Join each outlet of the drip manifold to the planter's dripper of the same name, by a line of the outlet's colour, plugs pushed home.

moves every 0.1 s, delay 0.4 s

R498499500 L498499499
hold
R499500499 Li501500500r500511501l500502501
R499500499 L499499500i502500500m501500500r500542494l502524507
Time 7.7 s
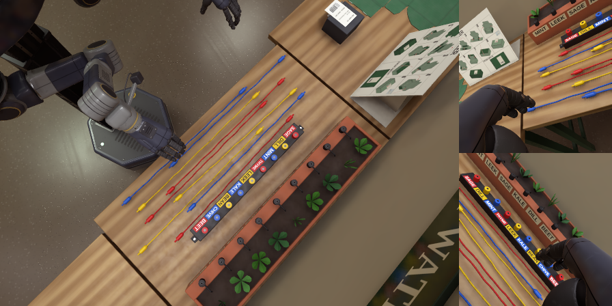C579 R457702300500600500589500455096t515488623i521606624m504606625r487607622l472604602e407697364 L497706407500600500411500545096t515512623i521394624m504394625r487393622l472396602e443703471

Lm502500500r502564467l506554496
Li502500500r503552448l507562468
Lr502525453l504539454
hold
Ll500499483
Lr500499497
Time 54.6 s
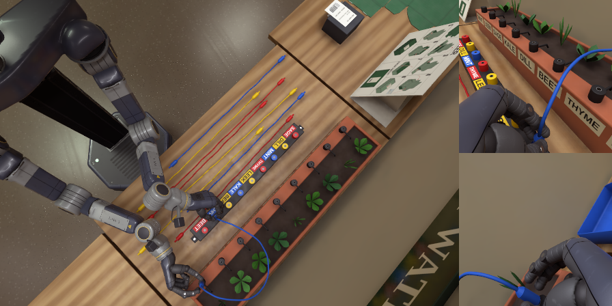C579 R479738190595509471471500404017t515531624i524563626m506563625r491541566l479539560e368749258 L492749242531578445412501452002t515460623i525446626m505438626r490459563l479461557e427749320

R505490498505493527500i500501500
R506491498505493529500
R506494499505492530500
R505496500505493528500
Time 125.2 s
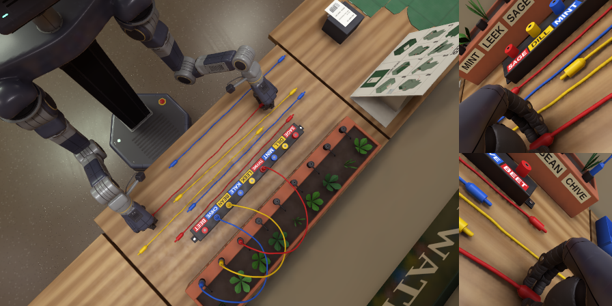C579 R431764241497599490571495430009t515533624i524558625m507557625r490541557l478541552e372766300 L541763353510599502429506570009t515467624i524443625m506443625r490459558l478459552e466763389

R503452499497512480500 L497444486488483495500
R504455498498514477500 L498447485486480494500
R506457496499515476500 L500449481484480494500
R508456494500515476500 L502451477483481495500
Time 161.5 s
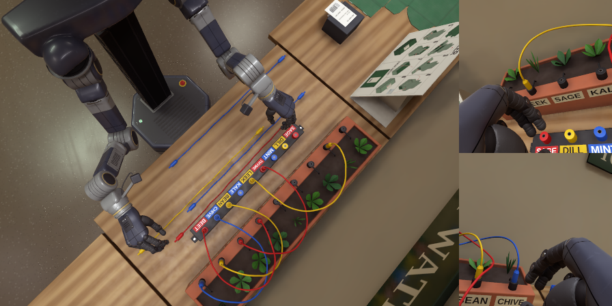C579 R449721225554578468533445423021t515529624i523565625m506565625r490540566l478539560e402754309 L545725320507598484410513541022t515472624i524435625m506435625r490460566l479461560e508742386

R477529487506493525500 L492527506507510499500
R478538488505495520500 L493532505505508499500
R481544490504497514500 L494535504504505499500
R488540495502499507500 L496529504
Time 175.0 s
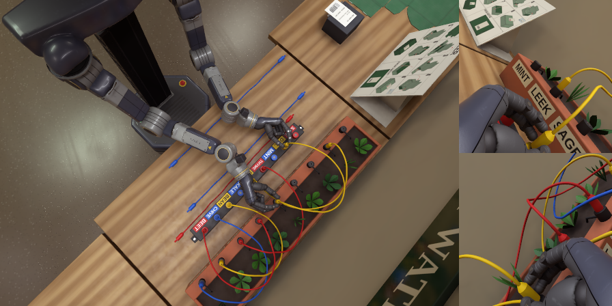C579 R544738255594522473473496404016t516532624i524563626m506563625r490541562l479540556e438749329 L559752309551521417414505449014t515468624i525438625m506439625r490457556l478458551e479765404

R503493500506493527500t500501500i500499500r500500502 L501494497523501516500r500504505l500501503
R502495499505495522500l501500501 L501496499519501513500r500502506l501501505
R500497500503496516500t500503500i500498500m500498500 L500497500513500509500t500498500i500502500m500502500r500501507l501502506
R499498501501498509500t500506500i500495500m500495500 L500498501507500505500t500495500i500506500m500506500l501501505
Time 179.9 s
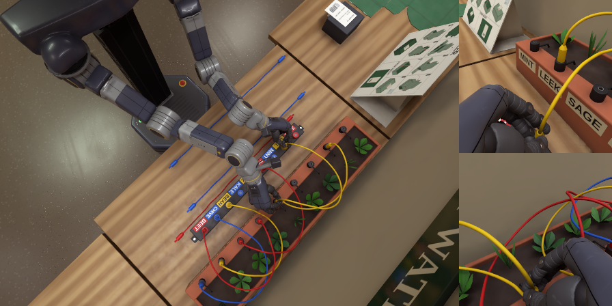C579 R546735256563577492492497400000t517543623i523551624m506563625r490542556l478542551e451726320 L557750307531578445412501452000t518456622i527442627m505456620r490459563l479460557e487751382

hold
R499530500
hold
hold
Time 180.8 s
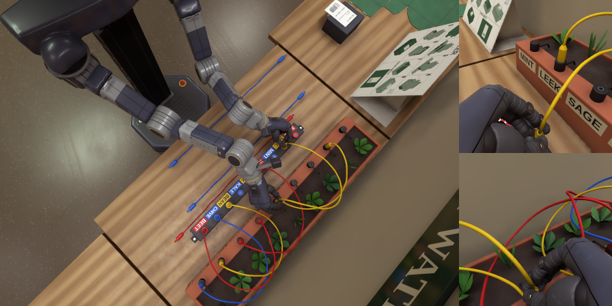C579 R546735256562578493492498400000t517543623i523551624m506563626r490542556l478542551e451725320 L557750307530578446412501452000t518456622i527442627m505456621r490459563l479460557e487750382

R467450504498498499500t499488502i500510501m500503500r500500502l500500502 L495451523499505494500i498497498e509497502
R464461502496496501500t500496500i500503500r500500502 L499456523500511489500i498499499m500498500
R465474499494493502500i500499500 L506466522501517484500i499500500m500502500
R463484497492491504500r500500502l500500502 L511472523503520482500
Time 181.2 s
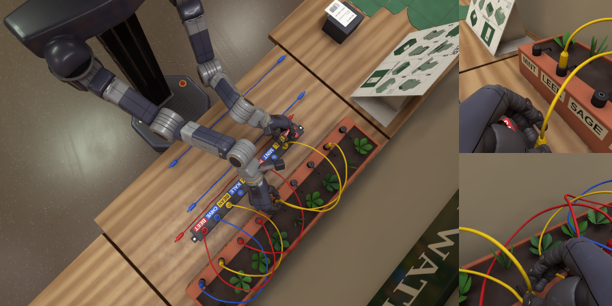C579 R542726256560580495492499400016t515533624i524563626m506564625r490540563l478540556e451724319 L557741311530579447412501453019t515470624i525436626m506436625r490459565l479460559e488749380

R460490497491490506500i500498500 L513474525504521482500i500501501
R456497498490489508500 L517476530507521484500
R452503497489489511500 L521481536511520486500
R451511496490488515500 L523492541514520489500
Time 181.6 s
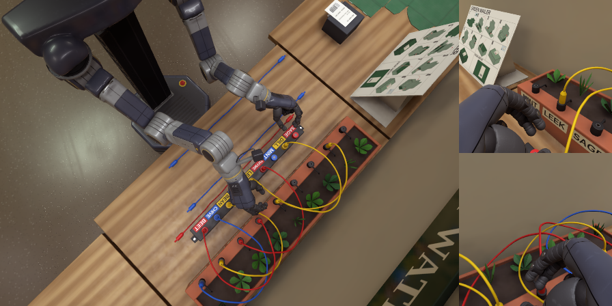C579 R525712256558581493502490400022t515529624i524566626m506565625r490540565l478540558e446729315 L559723321533573441406522474022t515472624i523435625m507434625r490460566l479460559e492753388

R452517496491487518500 L523503543517519492500
R454521497492487519500 L520514540521518496500
R457524497493487519500 L517522535523517498500
R462526497495487519500 L513527530523515501500
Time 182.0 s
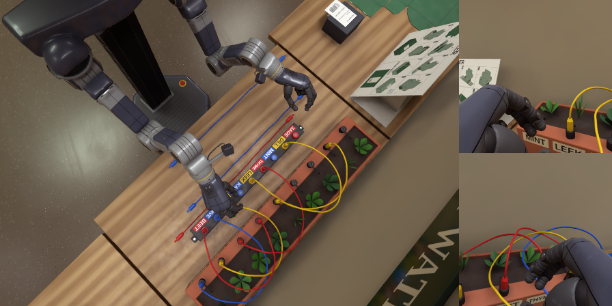C579 R504714254545588489521477405021t515529624i524565626m506565625r490540566l478540559e436738311 L568716336530576442410543509021t515472624i523436626m507435625r490460566l479460559e500755397

R466527497498487518500 L511528526524513503500
R471530497500487517500 L509530521525512504500
R475534497501487515500 L508533517524511504500
R478541498502489512500 L507541514521508504500
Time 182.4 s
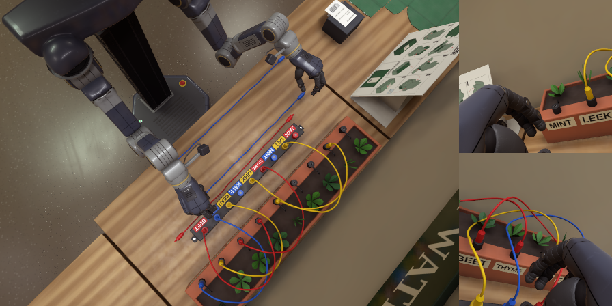C579 R484724253521597486547477414021t515529624i524565626m506565625r490540566l478540559e425744309 L576725352521591463418537545021t515472624i523436626m507435625r490460566l479460559e509753405

R481546498502491508500 L505545512516506503500
R488540499501495504500 L502539507508503502500
R494530500 L500528503502501501500
R498516501 L499514502
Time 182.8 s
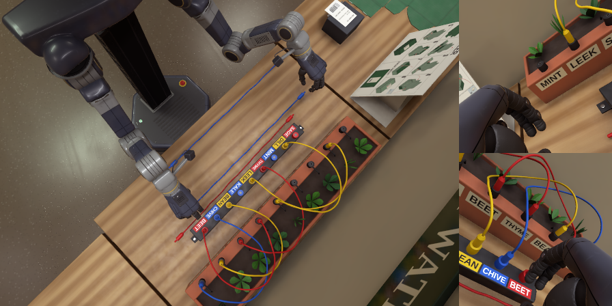C579 R472740252501599489566491425021t515529624i524565626m506565625r490540566l478540559e417750310 L580741362511599495426512566021t515472624i523436626m507435625r490460566l479460559e513751409

L499504501
hold
hold
hold
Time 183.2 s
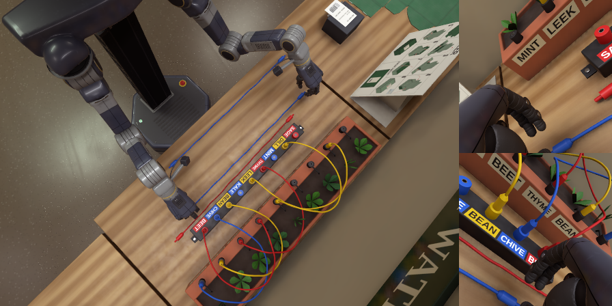C579 R469754252498600490569495428021t515529624i524565626m506565625r490540566l478540559e412756315 L581754364509600502428505569021t515472624i523436626m507435625r490460566l479460559e509755412

hold
hold
R499500501
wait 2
R500500500
hold
R500506500 L500505500
R501516500500499500500 L500515499500501499500
R502522500500498501500 L500521499501502499500
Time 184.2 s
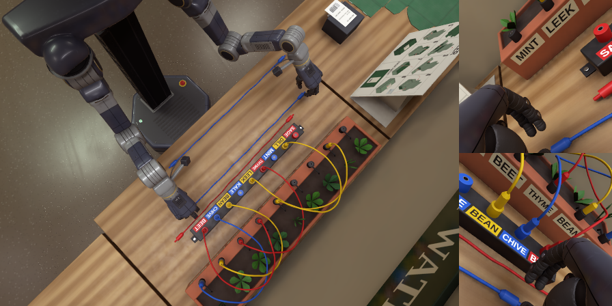C579 R469754252498599490569495428021t515529624i524565626m506565625r490540566l478540559e412756315 L581754364510600502428505569021t515472624i523436626m507435625r490460566l479460559e509755412

R502522500500498500500 L500521499
R501518500 L500518500500501500500
R499513500500499500500 L499514500
R499509500 L500509501
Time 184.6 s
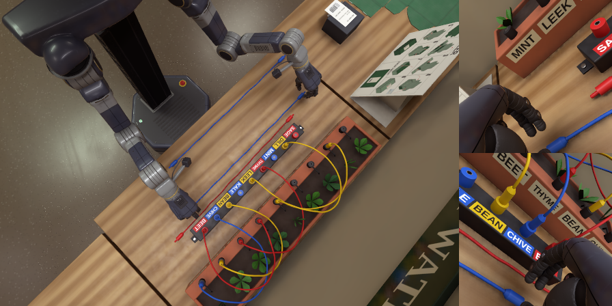C579 R470760251497599490570495429021t515529624i524565626m506565625r490540566l478540559e410758318 L581760363510599503429505570021t515472624i523436626m507435625r490460566l479460559e507757413

R499505501 L499505500
R499502501
L499500500
Rt500503500i500495500m500496500 Lt500497500i500505500m500504500
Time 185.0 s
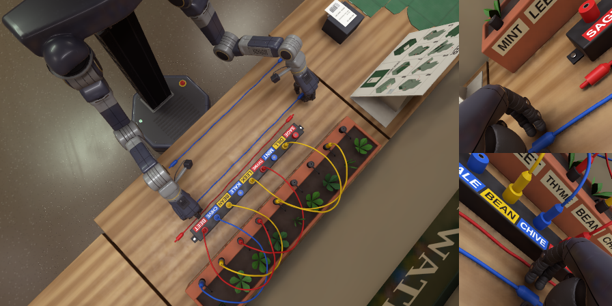C579 R470767251497600490571495430021t515529624i524565626m506565625r490540566l478540559e409760320 L581767363510599503430505571021t515472624i523436626m507435625r490460566l479460559e504759414

Rt500504500i500494500m500495500 Lt500496500m500505500
Ri500494499m500495500 Li500506500m500505500
Rt500504500i500493499m500495500 Lt500496500i500506500m500505500
Rt500504500i500494500m500495500 Lt500496500i500506500m500505500
Rt500499500i499500500m500495500 Lt500501500i500501499m500505500
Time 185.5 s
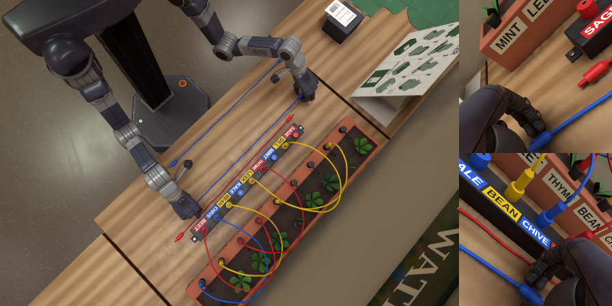C579 R470767251497599490571495430018t515530624i524563626m506563625r490540566l478540559e409760321 L581767363510599503430505571019t515471624i523438626m507437625r490460566l479460559e504759414

Rt501505499i499498499m500498499 Lt500496499i500504499m500501499
Rt501513496i498495497m500496497r500500498l501500498 Lt501488496i499507497m499504497r500500498l500500499
Rt502520493i498491497m500493496r500500497 Lt502480493i498510496m499506496r500500497l500500497
Rt502521493i498491497m499492496l501501497 Lt503478493i498510496m499508496
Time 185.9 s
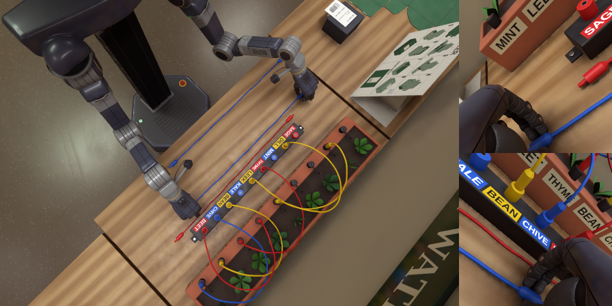C579 R470767251497599490571495430012t515531625i525557626m506558626r490540566l478540559e409760321 L581767363510599503430505571012t515469625i524443626m507442626r490460566l479460559e504759414

Ri499490497r500500497 Lt503480493i498510496r500500497l501499498
Rm499491496r500500497l501500498 Lr500500497l501499498
Rr500500497l500500498 Ll501499498
Rr500500497l500500498 Lr500500497l500500498
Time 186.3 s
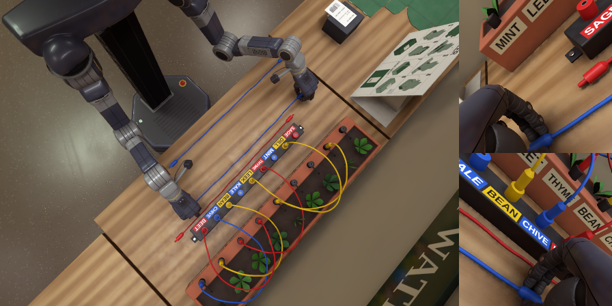C579 R470767251497600490571495430009t515533624i523557625m507558625r490540564l479540558e409760321 L581767363510599503430505571009t514467624i524444625m506443625r490460564l478460557e504759414

hold
Rr500501497l500501498 Li497511496r500499497l500500498
hold
hold
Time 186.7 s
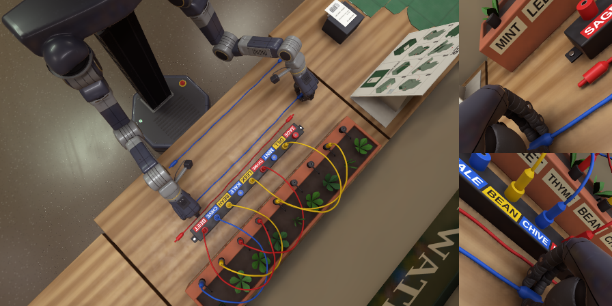C579 R470767251497599490571495430009t515533624i524557626m506557625r490540560l479540554e409760321 L581767363510599503430505571009t515467624i524444625m506443625r490460560l479459554e504759414

Rr499501498l500501498 L500501500r499499498l500499498
hold
hold
R501489501i497490496r500502499 L499488499
R502476501500501500500 L498473498
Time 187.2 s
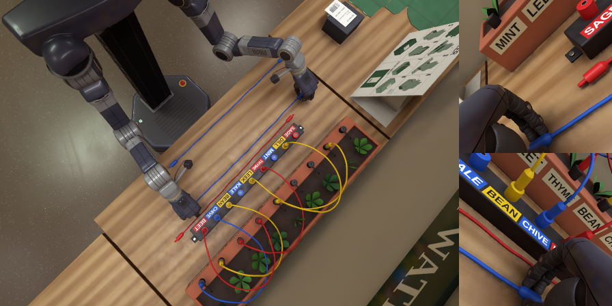C579 R470767251497599490571495430009t515533624i524557626m506557625r490541558l478541553e409760321 L581767363510599503430505571009t515467624i523443626m506443625r490459557l479459552e504759414

R504460501500503497500e509486482 L498457495498498500500
R504449502500506494500 L497446494496494500500
R503446502501511488500 L496441493493489499500
R504449501502516483500 L496443492490485498500e517481486
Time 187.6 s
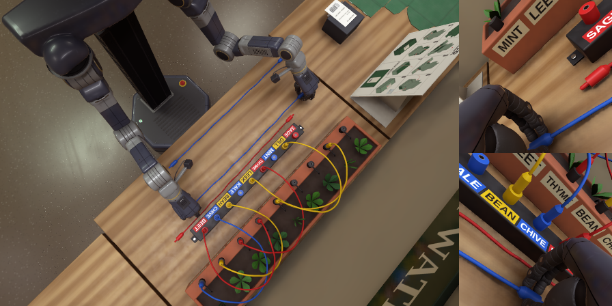C579 R471762251497600490571495430009t515533624i524557625m506557625r490543556l478542551e410758318 L581762362510599503430505571009t515467624i523443626m506443625r490458556l478458551e506757413

R504454500502518481500 L498449491488482498500
R504457500501519479500 L498453490486480498500
R504458498501519479500 L498454489484480497500
R506456497501519479500 L499452487483480496500
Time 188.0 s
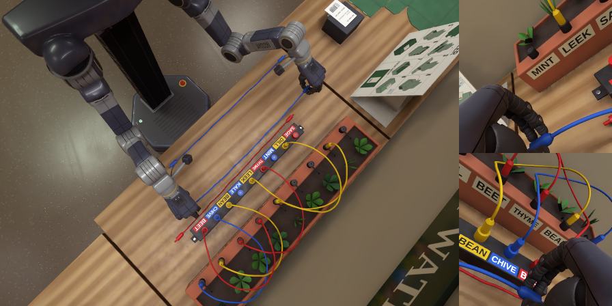C579 R474740252513599491557485419009t515533624i523557625m506557625r490543556l478542551e416752312 L580737358512599494420513558009t515467624i523443626m506443625r490458556l478458551e514749406

R509454496501518478500 L500451482482480496500
R512453493501517478500 L502452476481481495500
R517456485501517478500 L507459466480483495500
R523462479500516477500 L509469456479485495500
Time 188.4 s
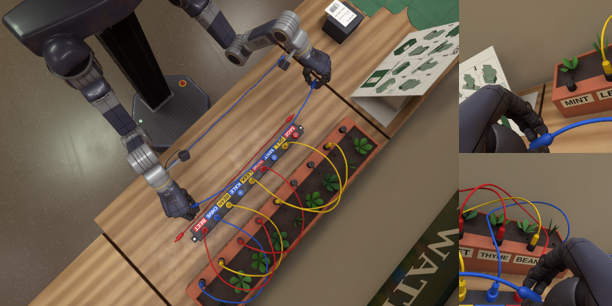C579 R477720250540590484524473407009t515533624i523557625m506557625r490543556l478542551e422748311 L580716352520595475407527526009t515467624i523443626m506443625r490458556l478458551e517742398

R532474475500515478500 L506482448478487495500
R540488477500513478500 L500493444477490495500
R544505495500511478500 L491503444477493496500
R543520515500510479500 L482512446476496497500
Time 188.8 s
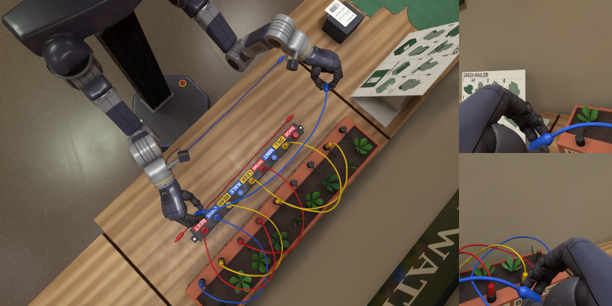C579 R486700243563572471489472405009t515533624i523557625m506557625r490543556l478542551e431741310 L583698337535582455407535492009t515467624i523443626m506443625r490458556l478458551e516733387

R536532529500509479500 L476518450474500499500
R528538535500508478500e490530534 L474522453473503501500e478520501
R518541535501506479500 L475525457472505503500
R510543531501505480500 L477527459473508505500
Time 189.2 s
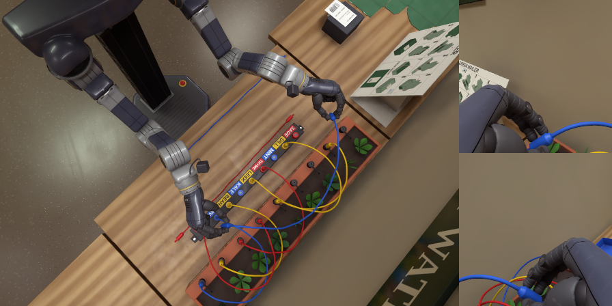C579 R505701239577550459464480409009t515533624i523557625m506557625r490543556l478542551e437742318 L580697310545561434411533469009t515467624i523443626m506443625r490458556l478458551e506736379

R502545528501504483500 L479530458475510507500
R497548526501502486500 L483534459478511507500
R495551521501501490500 L489542467484508506500
R496550516501501494500 L495548477491505504500
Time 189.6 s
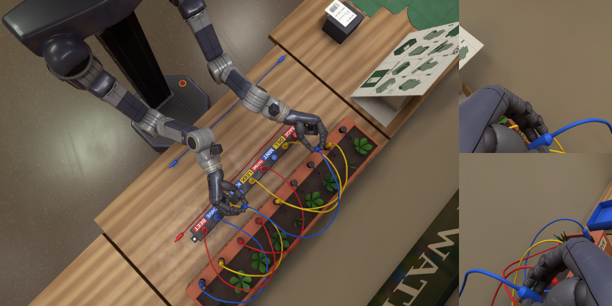C579 R515718254584524451451493413009t515533624i523557625m506557625r490543556l478542551e431755333 L569707289536531412407515466009t515467624i523443626m506443625r490458556l478458551e497744381

R498541510 L498543488
R499529505 L500531497
R499515502 L500516501499500500500
hold
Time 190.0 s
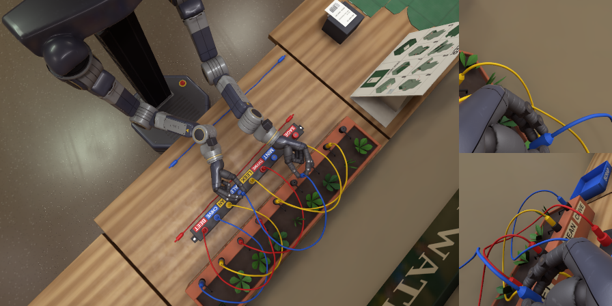C579 R514740263585512449449502414009t515533624i523557625m506557625r490543556l478542551e419764342 L563725274523511403403499477009t515467624i523443626m506443625r490458556l478458551e492748381

hold
hold
hold
hold
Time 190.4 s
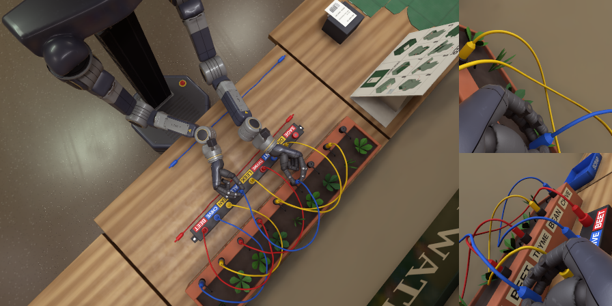C579 R514748264585511449449502414009t515533624i523557625m506557625r490543556l478542551e417765343 L563734273522510403403498478009t515467624i523443626m506443625r490458556l478458551e490750383

hold
R499499501 L499498502
hold
hold
hold
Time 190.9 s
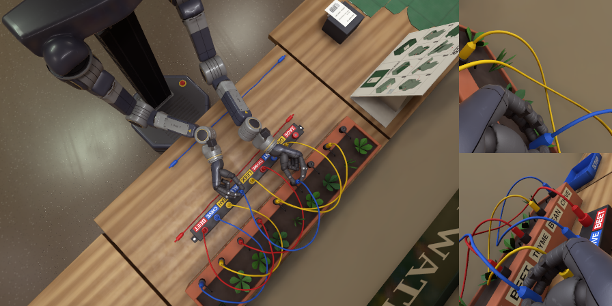C579 R514748264585511449448502414009t515533624i523557625m506557625r490543556l478542551e417765343 L563734273522510403403498477009t515467624i523443626m506443625r490458556l478458551e490750382

R499502500 L500501501
R499504500 L500503500
R500504500 L499503500
R500503500 L499502501
R499502501t501519494m500492497 L499503501
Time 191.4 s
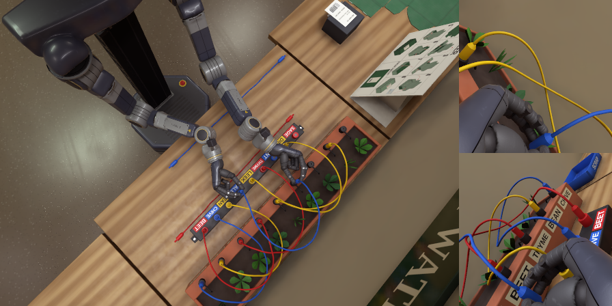C579 R514748264585511449448502414009t515533624i523557625m506557625r490543556l478542551e417765343 L563734273522510403403498477009t515467624i523443626m506443625r490458556l478458551e490750383

R499503501 L499503501
R499503501 L499503501
R499503501 L499503501
hold
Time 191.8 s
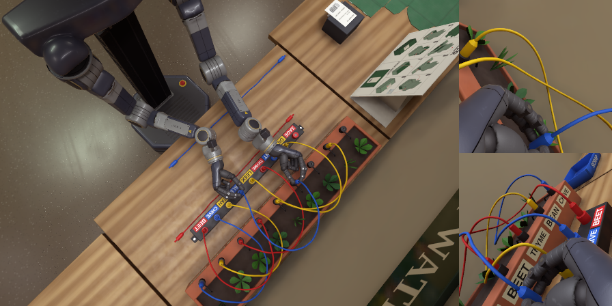C579 R514750264585511449448502414009t514533624i523557625m506557625r490543556l478542551e416765343 L563736273522510403403498477009t515467624i523443626m506443625r490458556l478458551e490750383

Lt501481493i498512495r500499500
hold
hold
R499503500t502522492i498489496m499490495 L500503501t502478492i497513495m500509496
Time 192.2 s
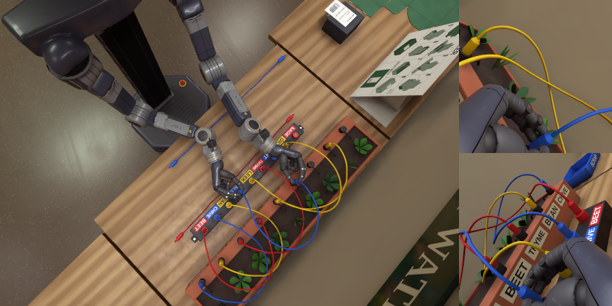C579 R514751264585511449449502414009t514533624i523557625m507558626r490543556l478542551e416765343 L563737273522510403403498477009t515467624i523443626m506443625r490458556l478458551e490750383

R499506500499500501500t502523491i498488495m499489494 L500505502501500499500t502477492i497514495
R499509500498500501500 L500508502501500498500t502477491
R500511500498500502500 L500511501501500498500
L500511500
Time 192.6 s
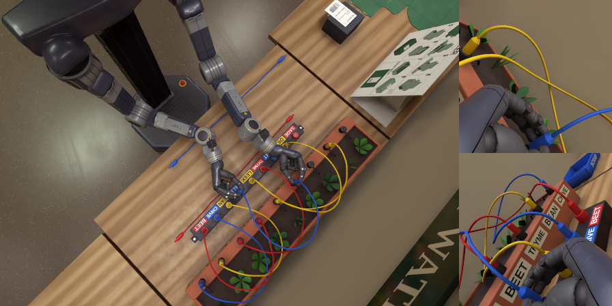C579 R514751264585511449449502414009t515533624i523557625m507558626r490543556l478542551e416765343 L563737273522510403403498477009t515467624i523443626m506443625r490457556l478458551e490750383

R500507500
R500507499
hold
Rt498521491m499490495 Lt500479492i497516493
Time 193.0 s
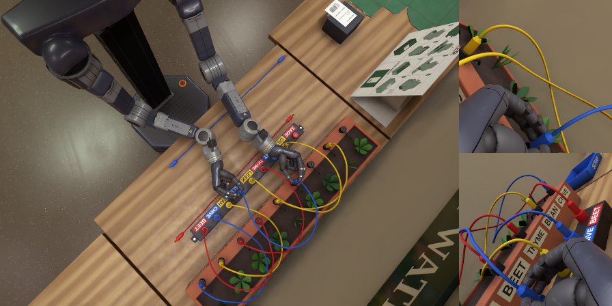C579 R514753264585510449449499414008t516534624i524558626m507557625r490543556l478542551e415765343 L563739273522509403403501478009t516466624i523442626m507442625r490457556l478458551e490750383

R500506500t498516494i498490496m499493496 L500506500t499484494i498512495m499508496
R500503500t499506499i499496499m500497499 L500503501t500494499i499504499m500503499
R499500501t500499500i500501500m500501500 L500500501502500500500t500501500i500499500m500499500
R500497501503500505500t500498500i500502500m500502500 L500497500506501501500t500502500i500498500m500498500
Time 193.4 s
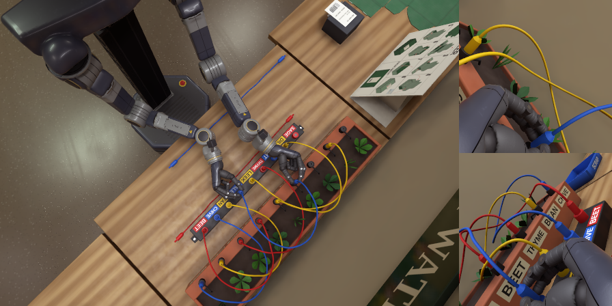C579 R514753264585510449449499414008t517534624i524558626m507557625r490543556l478542551e415765343 L563739273522509403403501478009t516466624i523442626m507442625r490457556l478458551e490750383

R501494500505500509500t500497500i500503500m500504500 L500494500510502501500t500503500i500497500m500496500
R501490500507499514500t500496500i500504500m500504500 L500489500516505502500t499504500i499496500m500495500
R501488501510499518500 L501488500521507503500t499504500i500494499r500500503l500501504
R502488501512499521500t499499500i500504500m500503500r500499502l500499501 L500487498524508502500i500496499m499497500r500501504l500501503
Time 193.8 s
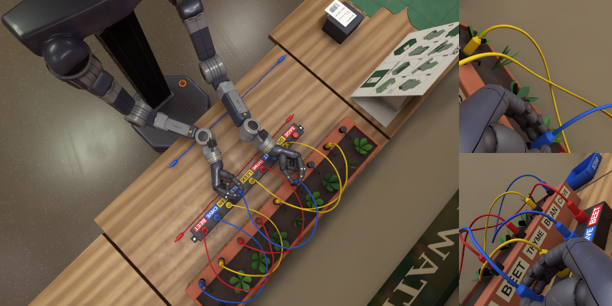C579 R514753264585514449449499414012t517532624i525560626m507559625r490543556l478542551e416765343 L563739273522514403402501478012t517468624i524440626m507441625r490457556l478458551e490750383

R503489500513499523500i499502500r500498506l501498505 L501489497527509503500t499499500i501498499r500502507l501502506
R503491499514499524500t498501500r500498504l500499503 L500491497528510503500l500501503
R503493499514498524500r500497504l501498506 L500493497528509503500i500501500r500499503l500500503
R502495499511498521500m499500500r500498504 L500495498524508503500r500500502l500500502
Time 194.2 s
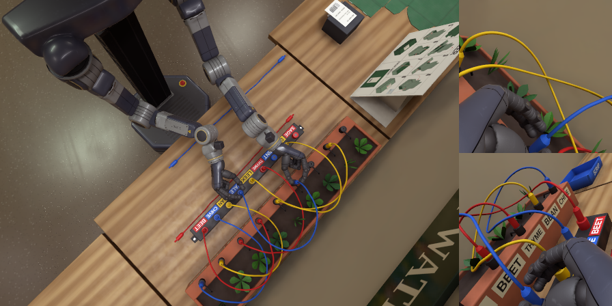C579 R514750264578543454450499414020t517528624i525564626m507563625r490543556l478542551e424762341 L563735272513542410401504488022t516472624i523435625m507436625r490458559l478459554e496744380

R500497499508499515500t500501500i500497499m499499500r500499505 L499496499517506502500m500501500r500501503l501501503
R500498500504500508500t500505500i500493499m500495500r500501504l500500502 L499498500509503501500t500496500i500505500m500505500l501501502
Rm500495500 L499498501503501500500
Rt500505500m500495500l500500501 Lt500496500i500505500m500505500
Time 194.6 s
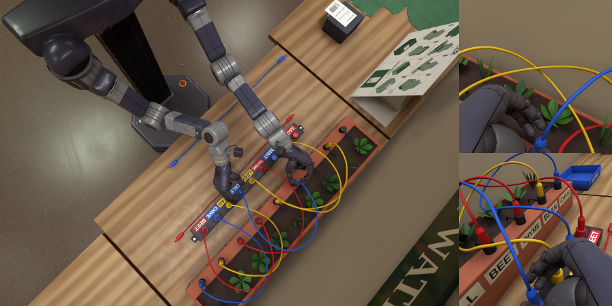C579 R515748264558575468452500412020t515529624i524565626m507564625r490540562l479539557e438751335 L563734271499574433400501502020t515471624i524435625m506435625r490459563l478460557e503728372

R499499501500500500500t500504500i500496500 L499500501t500496500i500505500m500505500
Rt500504500i500496500m500501500 L499500501t500496500i500505500m500505500
Rt499500500m500501500 Lt500501500i500505500m500505500
Rt500510497i499496499m500494498 Li500506500m500500499
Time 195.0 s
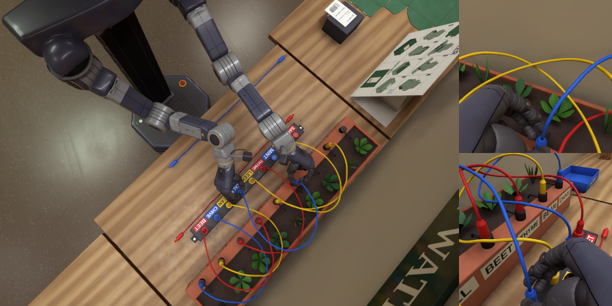C579 R515748264553580471452500412010t515534624i524558625m506560625r490540566l478539559e441748334 L563734272497580440400500505012t515467624i524440625m506440625r490460566l479461559e504723370

R499500500t502526489i497489495m499486494r500500497l500500498 Lt501488496i499505498m500505497r500500499
Rt503527488i497488495l501500497 Lt503469487i497511494m499512493r500500497l500499498
Rt504530486i497486494m499485493r500500497 Lt504465484i496515492m499516492l501500497
R499502501t504531484i497485493m499483491r500500497l501501497 L499502501r500500497l501499497
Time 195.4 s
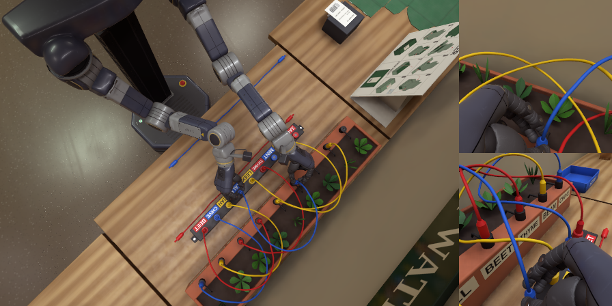C579 R515748264553580471452500412008t515535625i524556626m506560625r490540566l479539559e441748334 L563734272497580439400500505008t515468625i524445626m506444626r490460566l479461559e504723370

R499505501t504531485r500500497 L499505500t504468483m498518490r500500497l501499498
R500509501t504533483i497483492m499482490l500500498 L499509500t504467484i496517492r500500497l501500498
R501513501t505536480i497481491m500480489r500500497l500500498 L498513499t505464481i496520491m497521488r500500497l500500498
R502516502t506539477i496478490m501478488l500500498 L497516499i497521490m504518490r500500497l500500498
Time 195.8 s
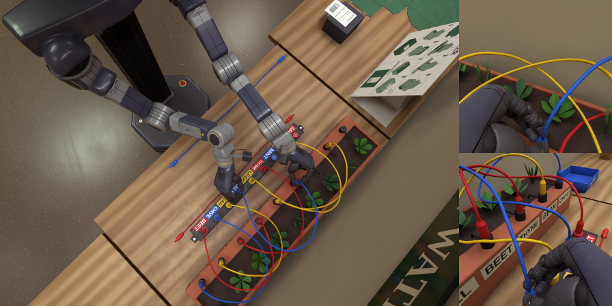C579 R515748264553580471452500412004t515538624i523556625m506559626r490540562l479539556e441748334 L563734272497579439400500505004t516462623i523445625m510442626r490460563l479461557e504723370

R503519503t506540475i495477489m501477487r500501497l500501498 L495520498t504471485i500521491m504515492l500500498
R503520503t505540475l500501498 L494522498t502476489i497518493m502514493r500499498l500499498
R502520502m498474485 L495523500t500482492i494514494m502511495r500498499l500499499
R500522501r499501499l500501499 L502523502t499491497i492512496m501497503r500498500l500499500
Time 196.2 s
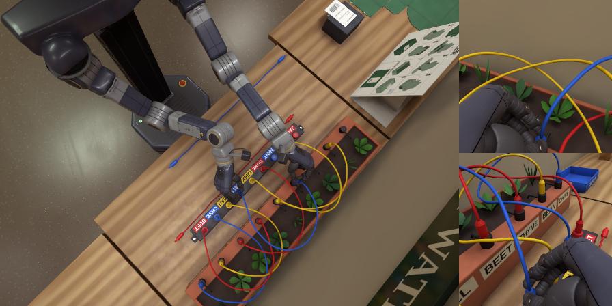C579 R515749264554579470452499412003t516540623i525557625m506559626r490540559l479540553e440749334 L563734272498579438400502505001t517459623i523442626m503444625r490460560l479460554e504724370

R499523500 L507524503t499498500i496511497m501494504r500499502l500500502
R499523498 L507521501t499502502i497509498m501493505r500500503
R500523496r500501499 L508521499504499502500l501501503
R502523496 L507522498
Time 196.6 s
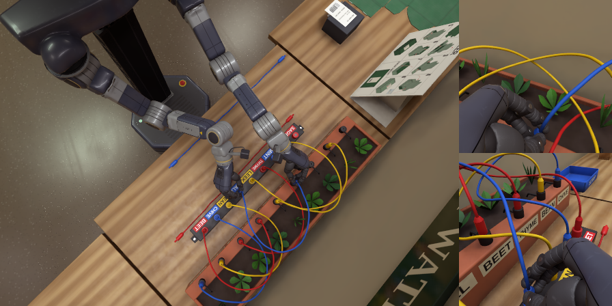C579 R515750265555578469452499412002t517541623i526556625m507560627r490541557l478541552e439750335 L560736272498578437400502506000t517453621i526441626m505456620r490459558l478459553e503727371

R504523496 L505522496m501494503r500501502
R504524498 L504522497t498497499i496509497m501494503
R503524499 L503522499t499495498i496509497m501495503
L503521500t499494498i496510497
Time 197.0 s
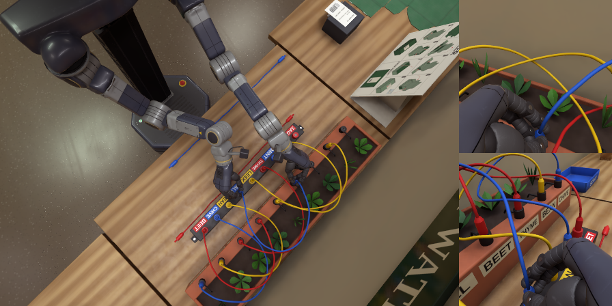C579 R515750265555577469452498412002t517541623i526556625m507560626r490542556l478542551e439750335 L561736272498578437400502506000t517457623i526442627m505456621r490459561l479460556e503726371

Lt499493498i496511497m500496503
Lt499492497i496512496r500499499
Lt499491497m500497502
Lt499490496i495513496m500498502
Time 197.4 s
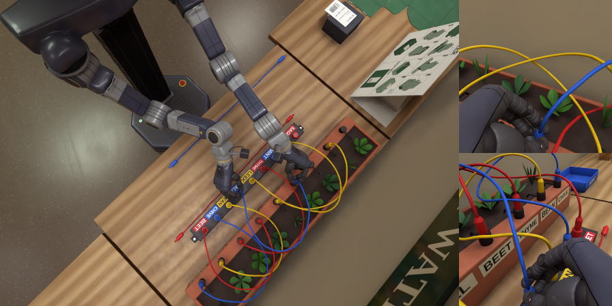C579 R515750265555577468452498412002t517541623i526556625m507560626r490542556l478542551e439750335 L561736272498578437400503506000t518457623i527442627m506456620r490460562l479460556e503726371

R502523499t505539476r500501499 Lt499489495
R502516499t504534481i493480491m498477488r500500501 L503514500t499492497i495511496m501496502
R500505500t501516493i496491496m499489494r500500503l501498502 L500504501t498501499i497504497m501489503r499500502l500500501
R498494501t499495500i496504499m499501497r500498509l500499504 L500496502t497512501i498495498m501481504r500501503l500500502
R494484501t498488502i496511501m499505499l501498507 L500490504t497515502i498494499m501481505e505495501
R486470500t499486502i498510500m500505499 L499481509i498495499m501477507r500500502l500500502
